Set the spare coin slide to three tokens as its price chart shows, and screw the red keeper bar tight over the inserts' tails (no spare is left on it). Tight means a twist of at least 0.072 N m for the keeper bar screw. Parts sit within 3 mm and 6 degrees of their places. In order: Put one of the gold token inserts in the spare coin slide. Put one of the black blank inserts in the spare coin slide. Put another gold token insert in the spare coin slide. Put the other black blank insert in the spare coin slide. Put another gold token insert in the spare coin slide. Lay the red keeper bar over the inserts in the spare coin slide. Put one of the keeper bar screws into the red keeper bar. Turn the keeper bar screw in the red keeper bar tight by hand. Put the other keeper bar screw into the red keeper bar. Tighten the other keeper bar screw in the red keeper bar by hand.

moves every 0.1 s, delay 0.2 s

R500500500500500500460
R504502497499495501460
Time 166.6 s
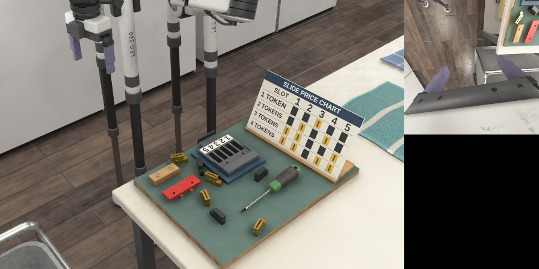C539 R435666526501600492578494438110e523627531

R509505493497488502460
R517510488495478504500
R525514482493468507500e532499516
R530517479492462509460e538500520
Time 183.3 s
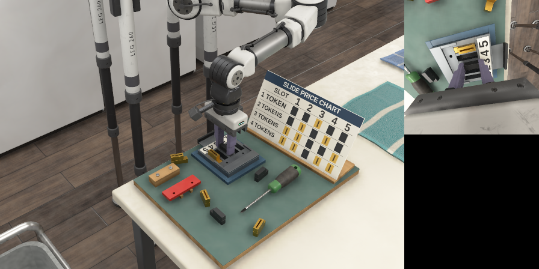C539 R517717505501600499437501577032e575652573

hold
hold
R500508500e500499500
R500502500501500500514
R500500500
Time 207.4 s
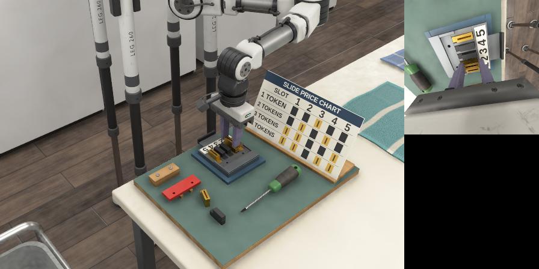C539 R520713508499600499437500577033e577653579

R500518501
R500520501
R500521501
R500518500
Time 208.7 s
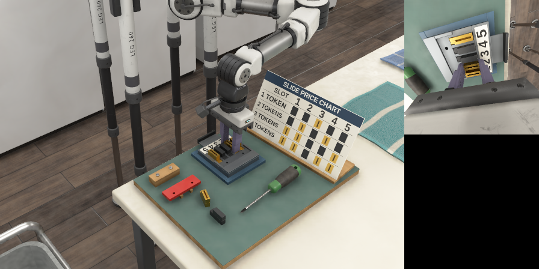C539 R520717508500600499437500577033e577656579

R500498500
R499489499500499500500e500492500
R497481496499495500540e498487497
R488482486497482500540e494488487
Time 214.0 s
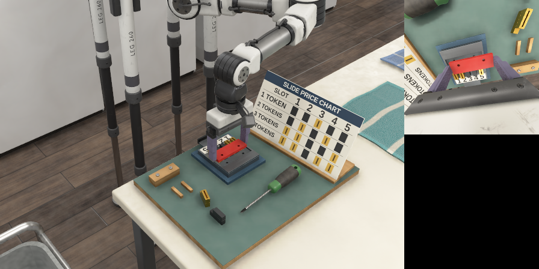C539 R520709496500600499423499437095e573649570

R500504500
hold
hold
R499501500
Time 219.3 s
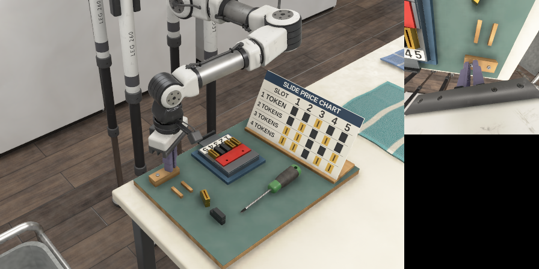C539 R482718488500600500454500411008e553652543

R537481509494477500500
R549487513494470501500
R554494515495467502500e534494546
R556497516498466502500e530494546
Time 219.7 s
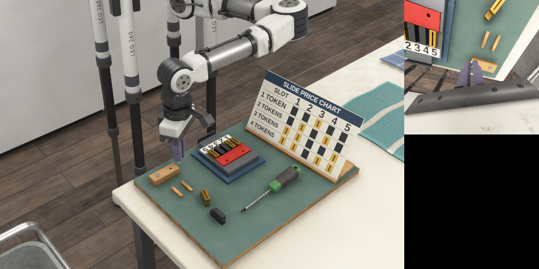C539 R490709490501600494470495405008e559646550

R555497517502467503500e524497542
R552498517506468503500e518498535
R547500516508470502500
R533506511506479500500
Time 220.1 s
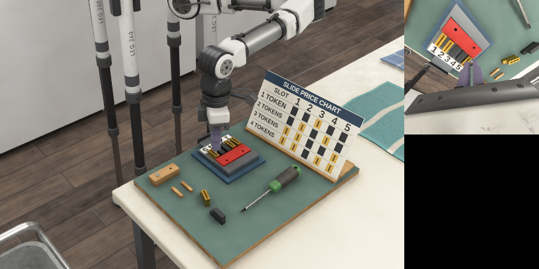C539 R513707496501600492519492402008e572644569

R518512506504489500500
R507509502
R502503500
R500500500
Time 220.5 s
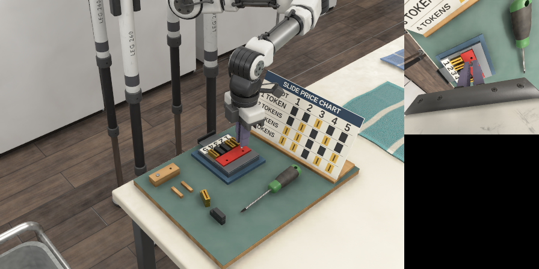C539 R527709501500600500549500413008e576645577

hold
hold
R500503500
R499505501
R499507501
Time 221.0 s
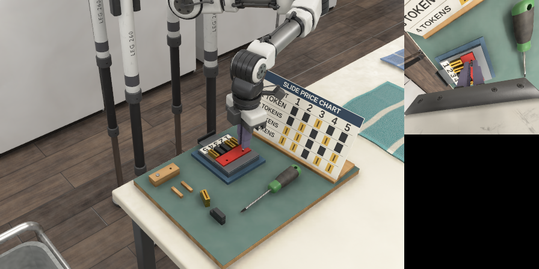C539 R528710501500600501549501413008e576646577

R500508500
R501508500
R500508500
R500505500
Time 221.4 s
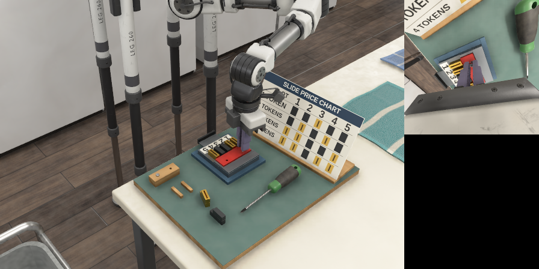C539 R528713502500600501549501413008e576647577

hold
hold
R500502500500525500500e500500500
R500502500500549500500
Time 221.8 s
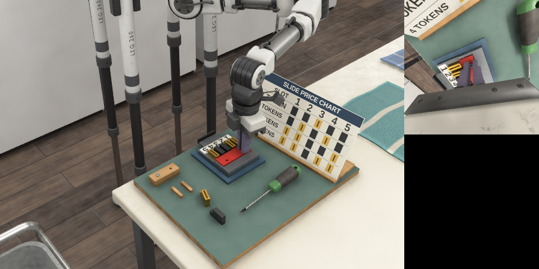C539 R528714502500600501549501413008e576648577

R500502500500560501500e501506501
R499502500500561501500
R499502500501562500500e501506500
R500502500501562500500
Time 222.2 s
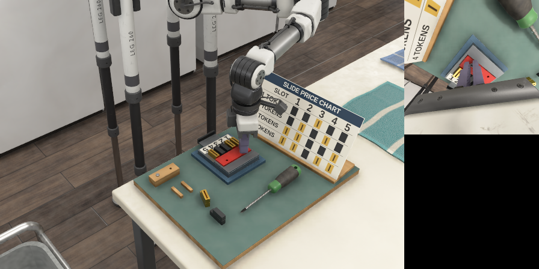C539 R528714502500600500495500400008e576649577

R500502500501561501500e501504501
R500502500500561501500
R499502500500562501500e501504501
R499502500500562500500
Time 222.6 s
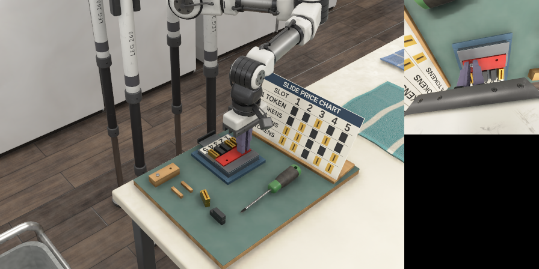C539 R528714502500600501419501441008e577652577

R499502500500561500500
R500502500501561501500e500503500
R500502500501562501500
R500502500500562500500e500502500
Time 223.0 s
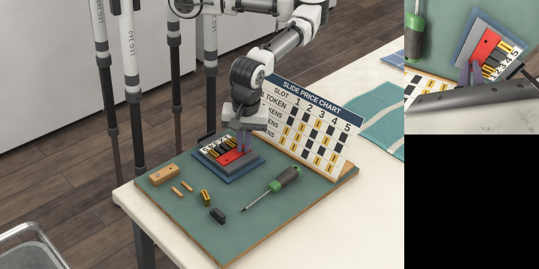C539 R528714502501600500403501526008e577654577

R499502500500562500500
R499502500500561501500
R500502500501561501500e501504501
R500502500501562501500
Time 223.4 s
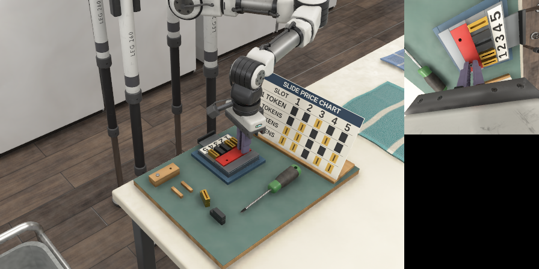C539 R528715502501600500460500592008e577655577

R500502500500562500500e500502500
R499502500500561501500
R499502500500561501500e500503500
R499502500500561501500
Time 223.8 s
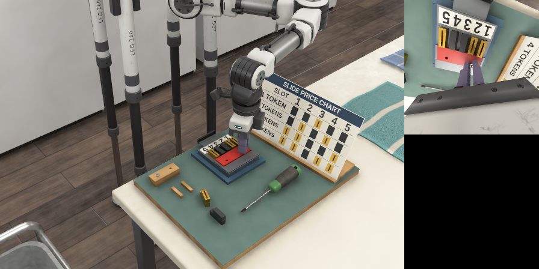C539 R528715502501600501546499589008e577656577

R500502500500561501500e500502500
R500502500500558501500
R499502500500543500500
R499502500500524500500
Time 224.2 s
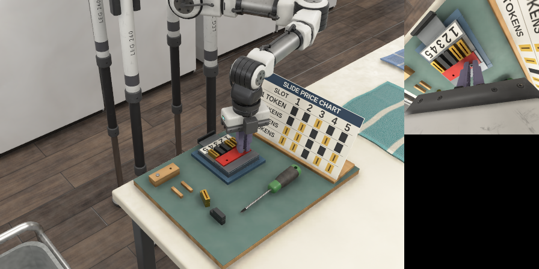C539 R528715502500600501598499520008e577657577

R499502500501510501500
hold
R499502500500501500500
hold
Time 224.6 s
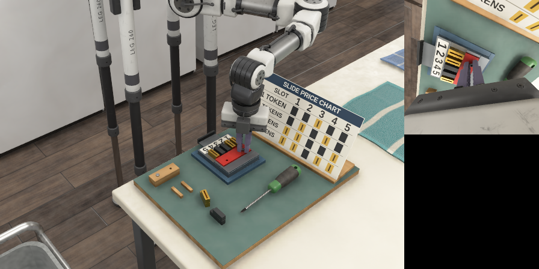C539 R528715502500600501598500478008e577658577

hold
R499502500500499500510
R499501500500499500508
hold
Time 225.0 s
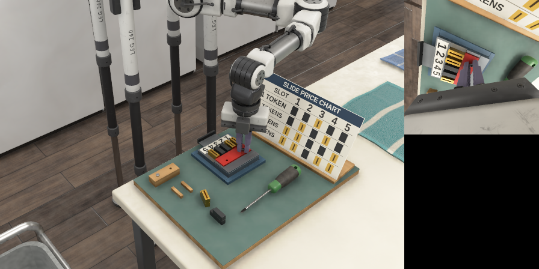C539 R528715502501600500597499477008e577658577

hold
R500501500
hold
R501500500500496500500
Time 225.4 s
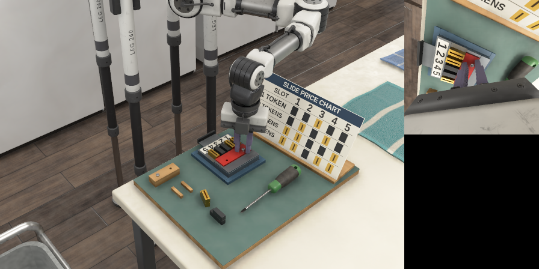C539 R528715502501600501597499477016e577658577

R500500500500476500500
R500500500500453500500e500499499
R500500500500442500500
R500500500500439500500e501499500
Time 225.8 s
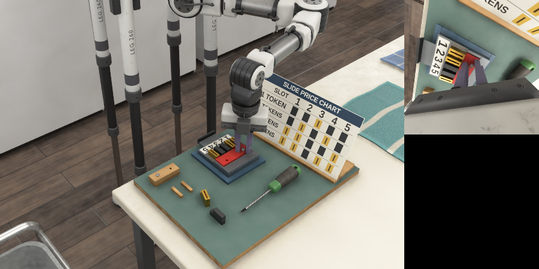C539 R528715502501600501600499491016e577658577

R500500500500439499500
R501499500500439499500e500498499
R500499500499439499500
R500500500500439499500e501498500
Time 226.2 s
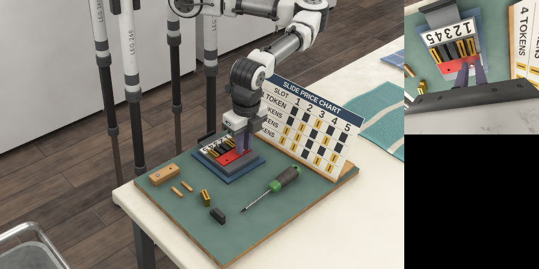C539 R528715502500600501571499571016e577658577

R500501500500440500500
R500500500500440500500e501498500
R500500500500439500500
R500499500500439499500
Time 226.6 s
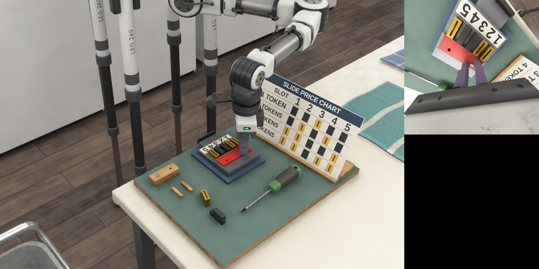C539 R528715502500600501490499599016e577658577

R500500500500439499500
R500500500500439499500
R500500500500439500500
R500500500500439500500
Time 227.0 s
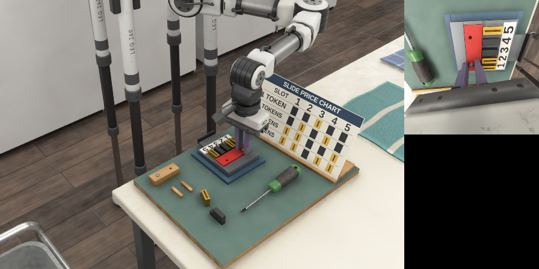C539 R528715502500600501416500554016e577659577

R500501500500439499500
R500500500500440499500
R500500500499440499500
R500500500499439500500
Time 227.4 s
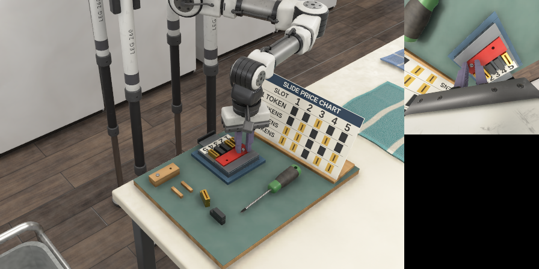C539 R528715502500600501405501468016e577662577

R500500500500439500500
R500500500500439500500
R500500500500439500500
R500500500500443499484
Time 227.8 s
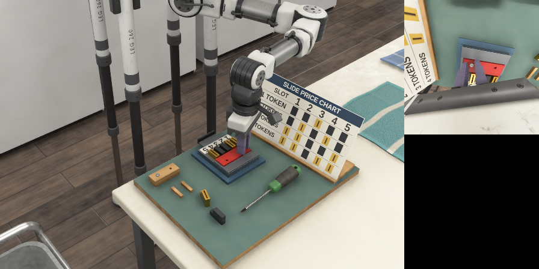C539 R528715502500600501465501406016e577665577

R500500500500464499500
R500500500500487500500
R500500500
hold
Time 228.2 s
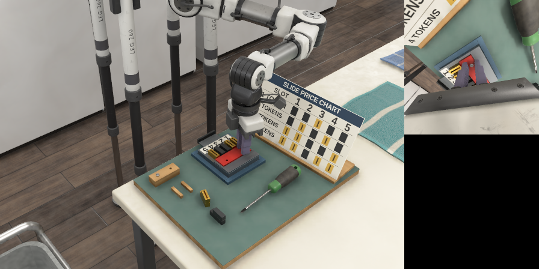C539 R528715502501600501538500408013e576668577

hold
R500500500500504500500
R500500500500524500500
R500500500500546500500
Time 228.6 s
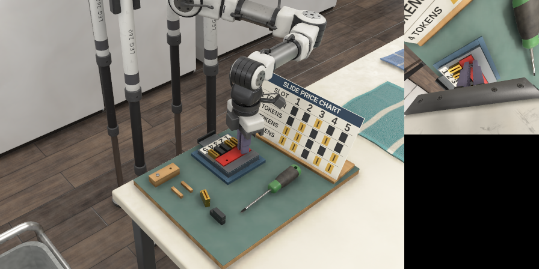C539 R528715502500600501539500408008e576669577

R500500500500557501500
R500500500500559501500
R500500500500560500500
R500500500500560500500
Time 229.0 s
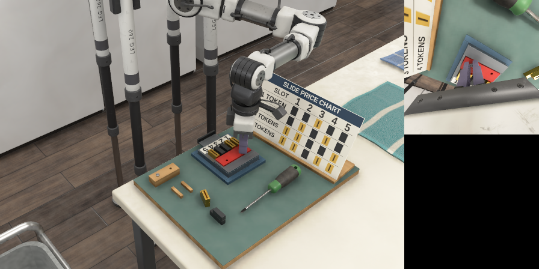C539 R528715502500600500474500403008e576669577

R500500500501560500500
R500500500501560500500
R500500500500559500500
R500500500500559501500
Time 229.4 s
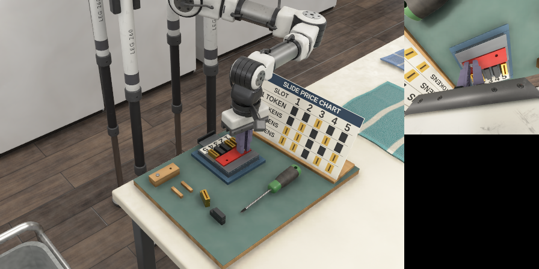C539 R528715502500600501409501458008e576669577

R500500500500560501500
R500500500500560501500e504454501
R500500500500560500500
R500500500500559500500e501482499
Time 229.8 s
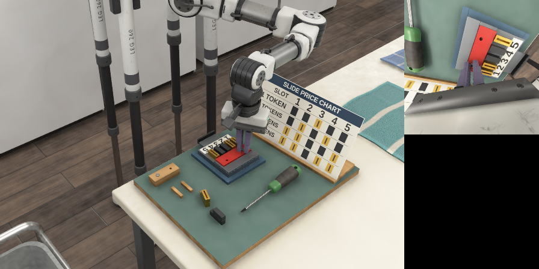C539 R528715502500600500410500543008e576669577

R500500500501559500500
R499500500500560501500e501500499
R499500500500560501500
R499500500500560501500
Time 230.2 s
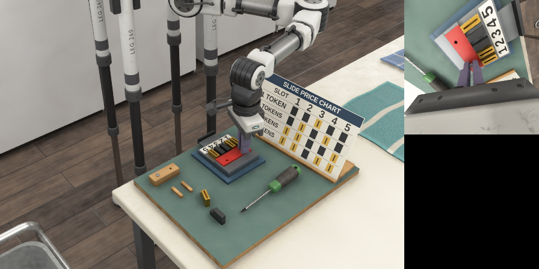C539 R528715502501600501475499597008e577657577

R499500500500560501500e500501499
R499500500500559501500
R500500500500559500500e500500500
R500500500501560500500
